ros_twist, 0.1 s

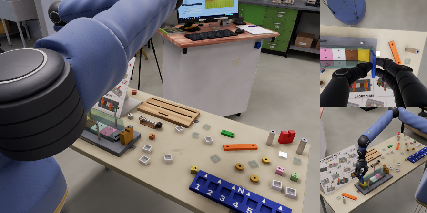R 671 172 176, 2 10 -99, 27 96 11, 3, tips 0 -13 176, 15 11 178, -15 12 178. Base. Camera -160 -498 727, 81 24 -53, 29 -96 2

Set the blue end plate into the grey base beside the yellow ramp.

twist: {linear: {x: -0.003, y: -0.004, z: -0.047}, angular: {x: 0.00, y: 0.00, z: 0.00}}
gripper: {position: 0.000}
thumb: {thumb_x: 0.000, thumb_y: 0.000, thumb_z: 0.000}
index: {index_x: 0.000, index_y: 0.000, index_z: 0.000}
middle: {middle_x: 0.000, middle_y: 0.000, middle_z: 0.000}
cmd_vel: {linear: {x: 0.000, y: 0.000}, angular: {z: 0.00}}
